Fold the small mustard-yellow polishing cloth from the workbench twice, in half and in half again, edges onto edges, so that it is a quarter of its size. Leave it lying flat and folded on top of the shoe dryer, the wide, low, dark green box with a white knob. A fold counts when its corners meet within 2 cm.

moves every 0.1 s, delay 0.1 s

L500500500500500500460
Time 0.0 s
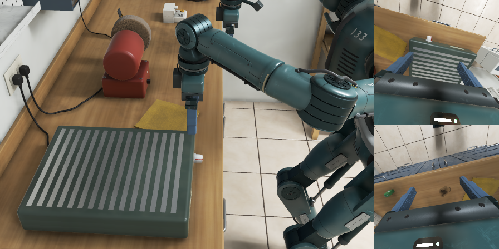C539 R534666563499600500494500400110e582622620 L504655448501600500494500400110e562610402

L495505511500503500460
L487513527501507500460
L482519538502509500460
L481521541502510500462
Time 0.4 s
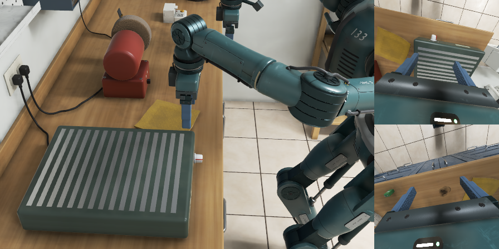C539 R534666563499600500494500400110e582622620 L499660458501600501485502401078e556612409

L482520541502510500500
L481520541502510500500
L481520541502510500500
L481520541502510500500
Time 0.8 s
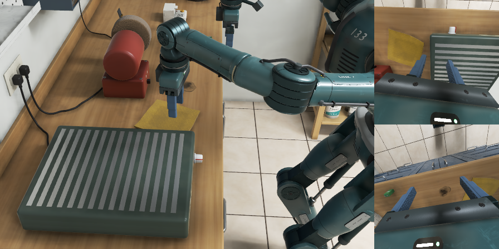C539 R534666563499600500494500400110e582622620 L491668475503600504471505405049e548617426

L483522538502509500500
L484526535502508501500
L486529529501506501500
L489530523
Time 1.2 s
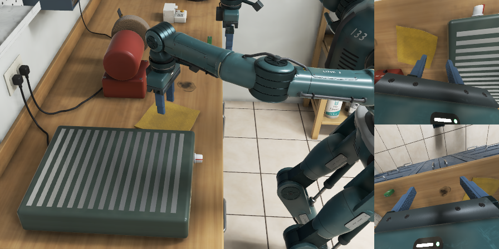C539 R534666563499600500494500400110e582622620 L485678489503600506460507409049e545622440

L491531518
L493532515
L495525510
L498511505
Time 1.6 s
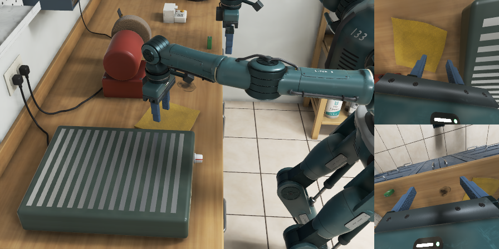C539 R534666563499600500494500400110e582622620 L482691497503600506459507409049e545631454

L499501501
hold
hold
L499507500
L498518499500498500500
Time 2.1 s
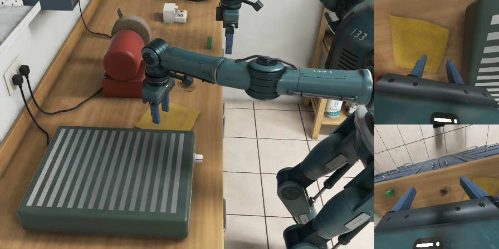C539 R534666563499600500494500400110e582622620 L482692497503600506459507409049e545632456

L498526499500497500500
L498527499500497500500
L499523500
L499516500e503515507
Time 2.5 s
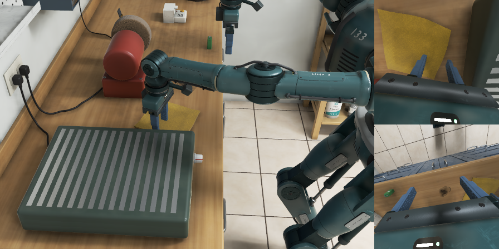C539 R534666563499600500494500400110e582622620 L481703497503600506462507408049e546639460

L499509500e503512503
L500504499
hold
hold
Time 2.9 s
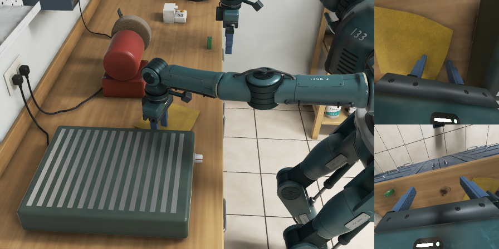C539 R534666563499600500494500400110e582622620 L481706497503600506462507408049e546642461

hold
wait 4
L500503500
L500505500
hold
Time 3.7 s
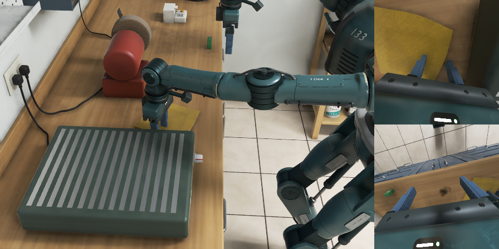C539 R534666563499600500494500400110e582622620 L481707497502600506462507408049e546642461

hold
L500503500
L500502500501500500483
hold
hold
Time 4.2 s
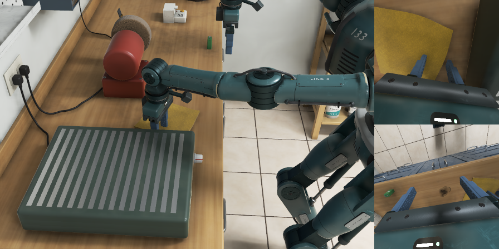C539 R534666563499600500494500400110e582622620 L481707497502600506462507408047e546642461

hold
hold
hold
L500502500498500500500
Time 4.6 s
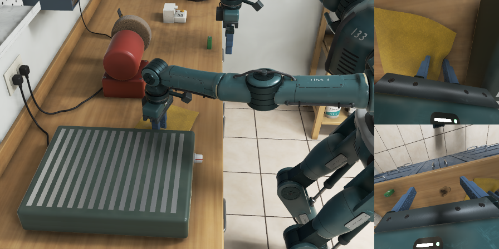C539 R534666563499600500494500400110e582622620 L481706497502600507462508408032e546642460

L499501500492500502500
L498500500486500505496
L499500501482500507500
L500500501482499508490
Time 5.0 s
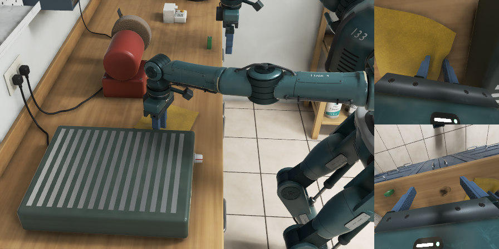C539 R534666563499600500494500400110e582622620 L480706497498600494462493408028e547641465

L501501501482499508497
L501502501483500507490
L502503504
L503506506499500499490
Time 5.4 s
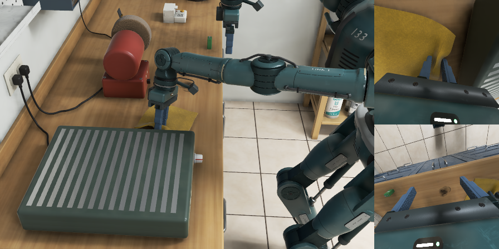C539 R534666563499600500494500400110e582622620 L480705498487595470465468412024e550641474

L503508505504500497490
L503508506506500497490
L502507504504500498490
L501504502502500499493
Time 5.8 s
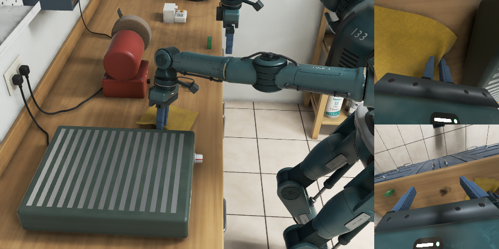C539 R534666563499600500494500400110e582622620 L481705500490596476464474411011e552642477

L501496502505500498494
L501486501509500497500
L501479502511500496500
L502478503510500496500
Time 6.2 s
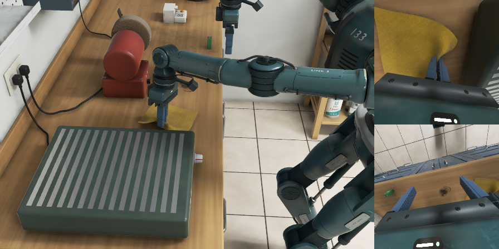C539 R534666563499600500494500400110e582622620 L481702500493599484463483409005e548640470

L502486503506500497490
hold
hold
L500500500501500500500
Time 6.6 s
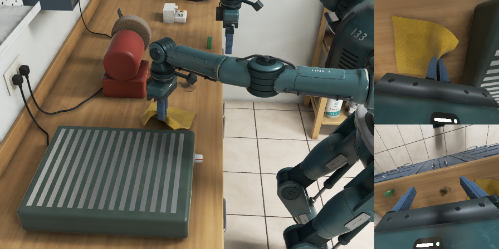C539 R534666563499600500494500400110e582622620 L482697501497600491463491408004e547636465

hold
hold
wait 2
L500501501
hold
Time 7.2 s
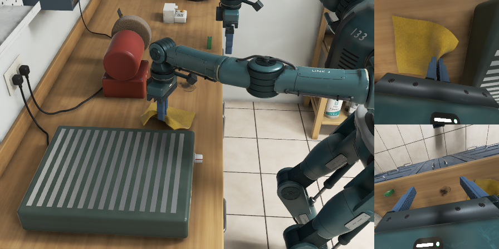C539 R534666563499600500494500400110e582622620 L482697501497600492463491408004e547636465

hold
hold
L505488503503497499500
L509475506505494498500
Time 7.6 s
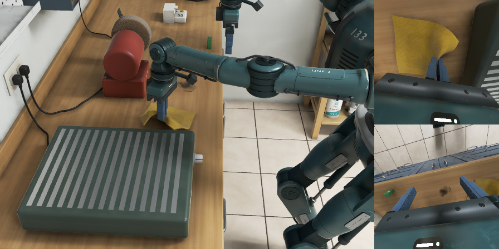C539 R534666563499600500494500400110e582622620 L482697502497600492463492407004e546636463

L510468505506493498500
L511469503505493498500
L512469496504490498500
L512472487503487499500
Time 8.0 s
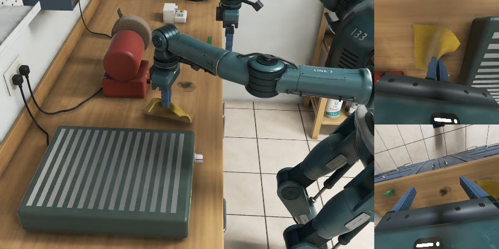C539 R534666563499600500494500400110e582622620 L486685503499600499471499404004e545631457

L509480474505488499500
L505491464508492499500
L503497458509494498500
L503500458509494498500
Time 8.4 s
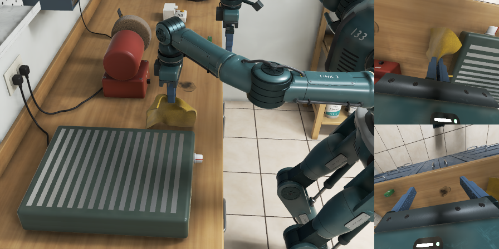C539 R534666563499600500494500400110e582622620 L490676493500600506487506401004e545628439

L502502461510495499500
L501506464510497499500
L499509466509499499500
L498511469508499499500
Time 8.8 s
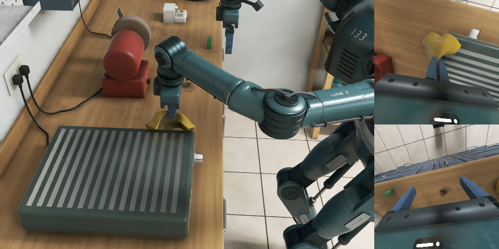C539 R534666563499600500494500400110e582622620 L491677476501598520494520402004e549631419

L498511470507500499500
L499512470505500499500
L499509469503500500500
L499506467
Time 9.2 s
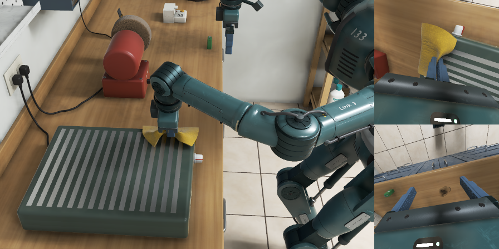C539 R534666563499600500494500400110e582622620 L490683461502595530495530405004e555637407

L499503466498500500500
L498502464495500500500
L498501463493499500500
L498500464493499500500
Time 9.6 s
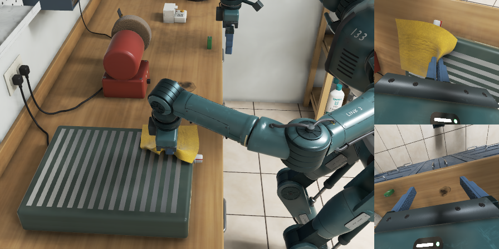C539 R534666563499600500494500400110e582622620 L490684448502596528494528404004e557636403

L499499478495500500500
L499500492
hold
hold
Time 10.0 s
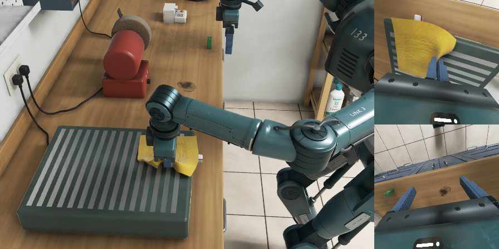C539 R534666563499600500494500400110e582622620 L489684438502598521494521402004e558635401

hold
L504500486499497501500
L508500471498494501500
L510500464498493500500
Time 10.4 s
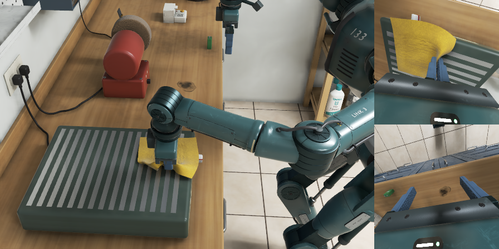C539 R534666563499600500494500400110e582622620 L490684435500598520497520402004e559635399

L509500465498493499500
L505500465497495499500
L502500464497497500500
L500500464497499500500
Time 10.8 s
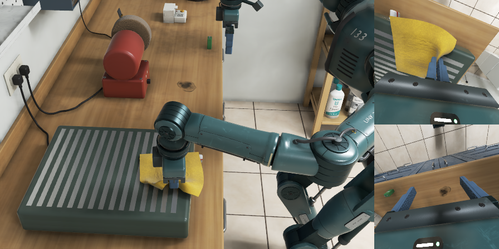C539 R534666563499600500494500400110e582622620 L493684417499599516505516401004e566635391

L499500466497499500500
L499500480
L500500493
hold
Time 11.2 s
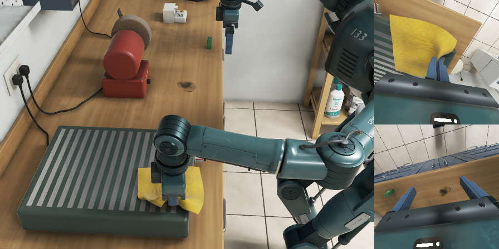C539 R534666563499600500494500400110e582622620 L493684408499599514506514401004e568634390

hold
hold
L499490504493500499500
L499480510486500499500
L499477521484500499500
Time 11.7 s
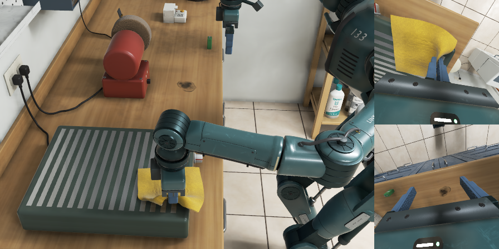C539 R534666563499600500494500400110e582622620 L493681409500600507506507400004e567634391

L500481529485499499500e487485516
L500487533487500499500
L500492535488500499500
L500498534488500499500
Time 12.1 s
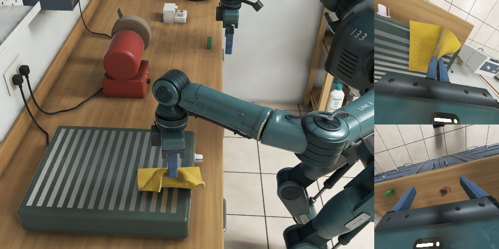C539 R534666563499600500494500400110e582622620 L493674423501599484506484401004e559627400

L500502531489500499500
L500503519493500500500
hold
hold
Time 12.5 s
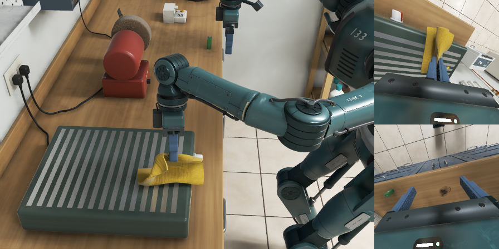C539 R534666563499600500494500400110e582622620 L493674432501596474506473404004e555626406

hold
hold
hold
L500500500
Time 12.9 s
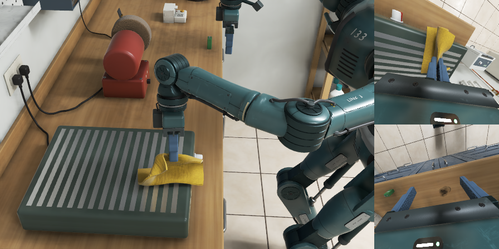C539 R534666563499600500494500400110e582622620 L493674432501597474506474404004e555626406

hold
L496506498494499499500
L493514497489498499500
L493517500489498499500
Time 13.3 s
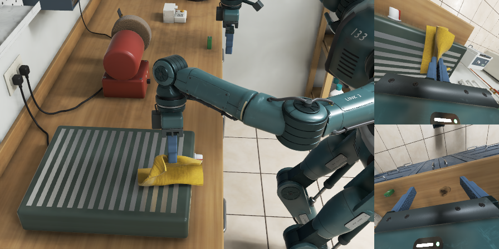C539 R534666563499600500494500400110e582622620 L492676431502595469506469405004e554627407

L496515503492499500500
L498513505495499500500
L499513506496500500516
L500508505
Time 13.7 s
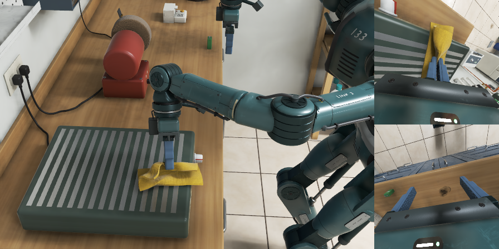C539 R534666563499600500494500400110e582622620 L490683433503591459508458409006e551630415

hold
L500501500
hold
hold
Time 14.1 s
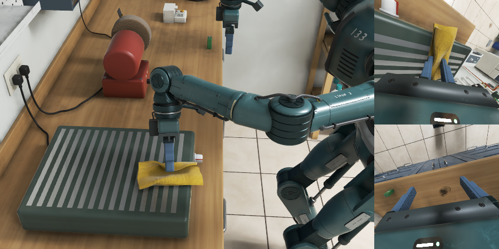C539 R534666563499600500494500400110e582622620 L490684434503591458507458410020e550630415

hold
hold
hold
L500492503
L500485506501499500534
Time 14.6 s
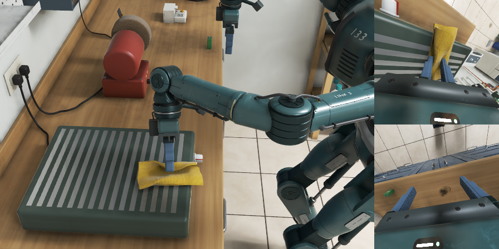C539 R534666563499600500494500400110e582622620 L490684434503591458507458410020e550630415

L502482506504495504500
L503485502506490508500
L504488499508488510500
L505489499509488510500
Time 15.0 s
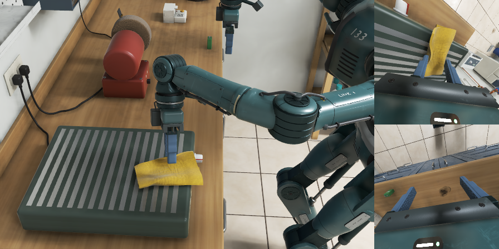C539 R534666563499600500494500400110e582622620 L491677435500593464519464409045e552627413

L506490498510488510500
L505491498510488510500
L506495498509488510500
L506498498509488510500
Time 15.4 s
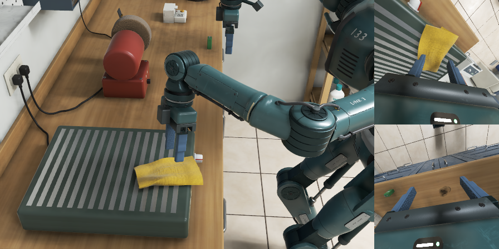C539 R534666563499600500494500400110e582622620 L493673435491597477540482410054e557627403

L506500498509488510500
L507500498509487510500
L507500498509487510500
L507500498509488510500
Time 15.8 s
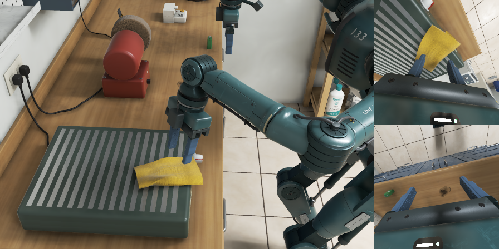C539 R534666563499600500494500400110e582622620 L497673434478597488560504420054e565629392

L507500498509488510500
L507500498509488510500
L506500498509488510500
L506500498509488510500
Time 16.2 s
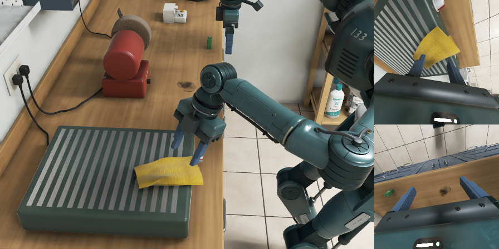C539 R534666563499600500494500400110e582622620 L499673433466594494570521432054e571631387

L507501498509488510500
L507500498509488510500
L506500498509488510500
L506500498510488510500
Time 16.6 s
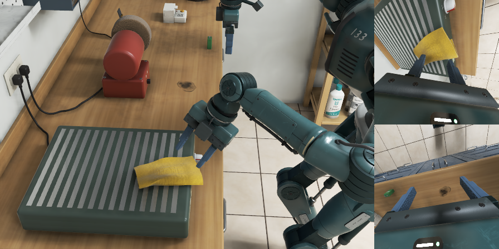C539 R534666563499600500494500400110e582622620 L502673432453588499576540449054e579633381

L507502498509488510500
L507502498509488511500
L508504498509488511500
L508505498509488510500
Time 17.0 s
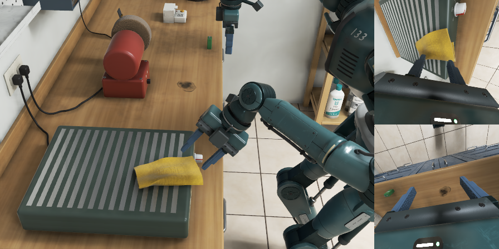C539 R534666563499600500494500400110e582622620 L505673432439579501576558470054e587635376

L508505498509488510500
L508505498509488510500
L508506498509488510500
L507506498509489509500
